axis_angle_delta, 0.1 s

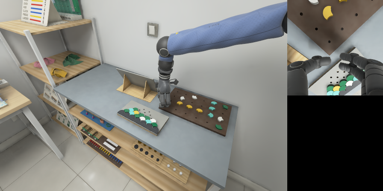R 785 -21 65, -4 0 -100, -96 -28 4, 21, tips 0 -22 158, 15 21 160, -15 21 160. Camera 143 8 630, 78 10 -62, 13 -99 0

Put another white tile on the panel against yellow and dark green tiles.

position: 3.0 -4.3 -0.1; rotation: -0.04 0.00 1.00 13.6; gripper: 2.1; thumb: 0.0 0.0 0.0; index: 0.0 -0.1 0.0; middle: 0.0 0.0 0.0
